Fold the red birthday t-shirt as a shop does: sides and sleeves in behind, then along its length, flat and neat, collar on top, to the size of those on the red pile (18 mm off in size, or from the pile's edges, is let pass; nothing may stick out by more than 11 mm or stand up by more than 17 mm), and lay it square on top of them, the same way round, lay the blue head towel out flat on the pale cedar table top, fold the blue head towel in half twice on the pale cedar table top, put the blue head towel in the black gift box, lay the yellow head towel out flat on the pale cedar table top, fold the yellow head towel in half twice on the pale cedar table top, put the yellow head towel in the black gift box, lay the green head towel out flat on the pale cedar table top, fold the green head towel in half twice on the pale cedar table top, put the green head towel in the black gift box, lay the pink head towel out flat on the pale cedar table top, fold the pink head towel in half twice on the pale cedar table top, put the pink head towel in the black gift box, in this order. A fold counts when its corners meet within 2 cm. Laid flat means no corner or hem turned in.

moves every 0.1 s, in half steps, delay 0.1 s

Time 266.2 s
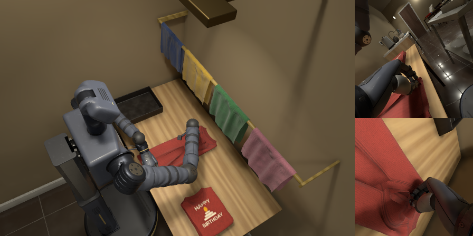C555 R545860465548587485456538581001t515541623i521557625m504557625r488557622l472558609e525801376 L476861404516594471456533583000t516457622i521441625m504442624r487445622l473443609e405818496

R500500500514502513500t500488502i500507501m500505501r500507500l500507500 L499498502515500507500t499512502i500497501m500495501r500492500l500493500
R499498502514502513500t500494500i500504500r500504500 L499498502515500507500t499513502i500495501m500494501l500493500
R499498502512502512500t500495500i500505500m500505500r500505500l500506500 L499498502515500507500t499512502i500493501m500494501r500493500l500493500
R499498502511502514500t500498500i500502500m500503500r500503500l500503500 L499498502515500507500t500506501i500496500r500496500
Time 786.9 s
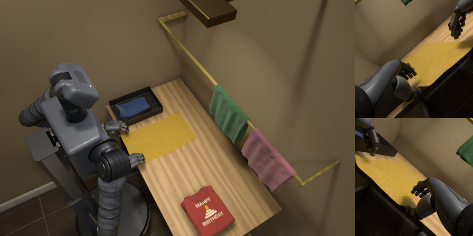C555 R455859422532590530566456561040t515519624i521574625m504575625r488575622l472576610e437805315 L430859471542590510412543480039t515480624i521426625m504426625r487425622l472423609e320787449

R500478500 L502478501
R500478500 L502478501
R500480500 L500480500
R500486500 L498486499
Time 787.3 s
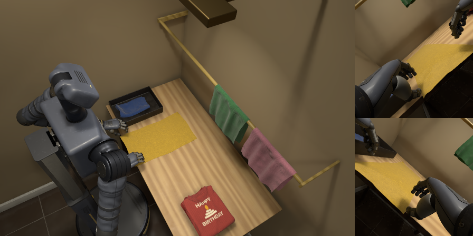C555 R455854422532590530566456561040t515519624i521574625m504575625r488575622l472576610e436804314 L430854471542590509412543480039t515480624i521426625m504426625r487425622l472423609e318785449

R500492500 L500492500
hold
hold
hold
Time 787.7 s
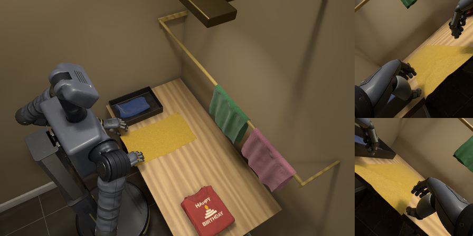C555 R455853422532590530566456561040t515519624i521574625m504575625r488575622l472576610e436804314 L430853471542590509412543480039t515480624i521426625m504426625r487425622l472423609e318785449

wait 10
R509498504499498502500 L507496503499500502500
R520494509497498505500t500501500r500499500 L518494508498500504500i500501500m500501500l500501500
R532490517497500507500i500499500m500499500 L530490516497500507500
R542486524496500509500i500501500m500501500l500499500 L541486521496500509500t500499500i500499500m500499500r500501500
